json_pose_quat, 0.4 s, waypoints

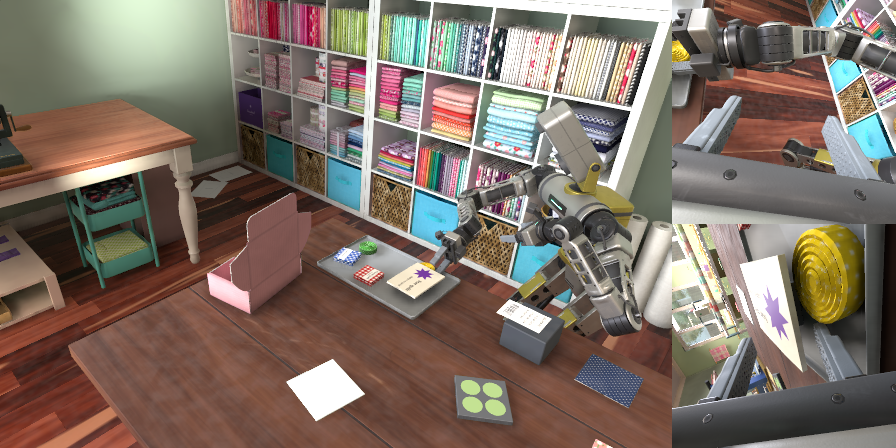R 575 146 54, 71 56 -42, -33 -26 -91, 59. L 343 173 196, 26 -82 -51, -88 -42 22, 82. Base. Camera 1055 1435 962, -10 -87 -49, -99 10 2
{"right": {"position": [0.575, 0.146, 0.054], "rotation": [0.485, -0.760, 0.364, -0.236], "gripper": 0.059}, "left": {"position": [0.343, 0.173, 0.196], "rotation": [0.338, 0.762, -0.419, 0.359], "gripper": 0.082}, "base": [0.000, 0.000, 0.000]}

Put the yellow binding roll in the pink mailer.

{"right": {"position": [0.600, 0.166, 0.054]}}
